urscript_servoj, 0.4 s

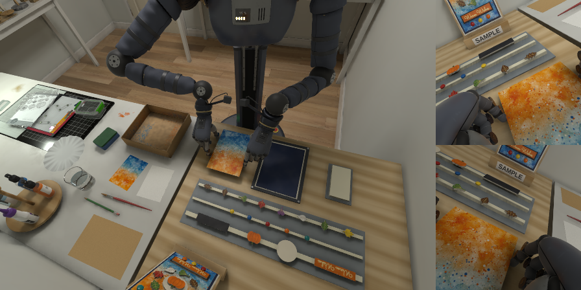R joints 49 49 -97 124 4 -73 115, 414 -134 26, 8 24 -97, 96 -27 1, 51, tips 12 2 125, 14 92 125, 6 44 74, -10 40 66, -22 39 59. L joints 9 13 -38 109 11 -68 32, 449 3 27, -6 -24 -97, -97 26 -1, 53, tips 13 0 124, 13 -92 125, 6 -44 73, -10 -40 65, -21 -39 58. Torso joints 717. Base. Camera 851 1 705, -54 -15 -83, -10 99 -11
servoj([0.8520, 0.8512, -1.6944, 2.1653, 0.0617, -1.2720, 2.0042]) # right
rq_move(120) # right
set_thumb([0.012, 0.002, 0.125]) # right
set_index([0.014, 0.092, 0.125]) # right
set_middle([0.006, 0.044, 0.074]) # right
set_ring([-0.010, 0.040, 0.066]) # right
set_little([-0.022, 0.039, 0.059]) # right
servoj([0.1549, 0.2305, -0.6566, 1.9074, 0.1867, -1.1923, 0.5581]) # left
rq_move(115) # left
set_thumb([0.013, 0.000, 0.124]) # left
set_index([0.013, -0.092, 0.125]) # left
set_middle([0.006, -0.044, 0.073]) # left
set_ring([-0.010, -0.040, 0.065]) # left
set_little([-0.021, -0.039, 0.058]) # left
set_torso([0.717])
set_base([0.000, 0.000, 0.0000])

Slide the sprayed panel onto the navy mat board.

servoj([0.8858, 0.6395, -1.6742, 2.0742, 0.1238, -1.3839, 2.0053]) # right
rq_move(123) # right
set_thumb([0.016, 0.002, 0.125]) # right
set_index([0.016, 0.090, 0.126]) # right
set_ring([-0.010, 0.040, 0.065]) # right
set_little([-0.021, 0.039, 0.059]) # right
servoj([0.1622, 0.3679, -0.5595, 1.9319, 0.3617, -1.1587, 0.4868]) # left
rq_move(123) # left
set_thumb([0.015, -0.002, 0.124]) # left
set_index([0.015, -0.090, 0.125]) # left
set_middle([0.006, -0.044, 0.072]) # left
set_base([0.000, 0.000, 0.0001])
